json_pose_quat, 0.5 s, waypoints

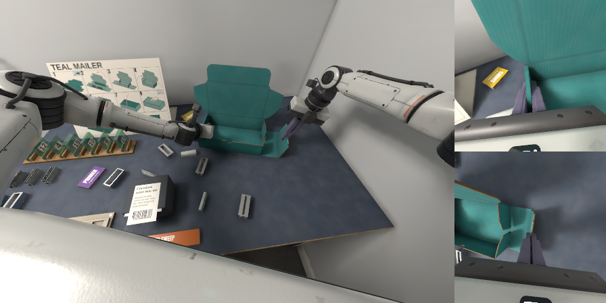R 618 -129 53, 0 26 -97, 3 -97 -26, 2. L 651 222 20, 81 3 -58, 1 -100 -2, 9. Base. Head 12 52. Camera 142 15 512, 60 13 -79, 21 -98 0
{"right": {"position": [0.618, -0.129, 0.053], "rotation": [0.131, -0.991, -0.013, -0.002], "gripper": 0.002}, "left": {"position": [0.651, 0.222, 0.020], "rotation": [0.014, -0.889, -0.001, -0.457], "gripper": 0.009}, "base": [0.000, 0.000, 0.000], "head": [0.209, 0.909]}

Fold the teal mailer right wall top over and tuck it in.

{"right": {"position": [0.617, -0.123, 0.072], "rotation": [0.110, -0.994, -0.013, -0.001], "gripper": 0.000}, "left": {"position": [0.650, 0.223, 0.012], "rotation": [0.024, -0.882, 0.009, -0.471], "gripper": 0.000}, "head": [0.207, 0.907]}
